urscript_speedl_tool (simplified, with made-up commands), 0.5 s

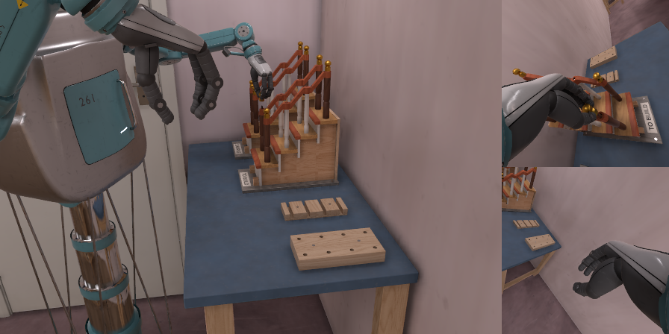R -94 164 537, 5 100 5, 91 -7 41, 25, tips 15 27 124, 24 67 126, 7 67 126. L 23 412 1490, 0 100 0, -62 0 78, 9, tips 15 -33 124, 24 -58 125, 6 -57 125. Base. Camera 1597, -2 42 91, 100 4 0

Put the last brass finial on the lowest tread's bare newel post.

right: speedl(in_tool([0.000, 0.000, 0.000, 0.00, 0.00, 0.00]), a=5)
right: rq_move(188)
right: set_thumb([0.000, 0.000, 0.000])
right: set_index([0.000, 0.000, 0.000])
right: set_middle([0.000, 0.000, 0.000])
left: speedl(in_tool([0.000, 0.000, 0.011, 0.02, -0.02, 0.00]), a=5)
left: rq_move(255)
left: set_thumb([0.000, 0.000, 0.000])
left: set_index([0.000, 0.000, 0.000])
left: set_middle([0.000, 0.000, 0.000])
set_base([0.000, 0.000, 0.000])
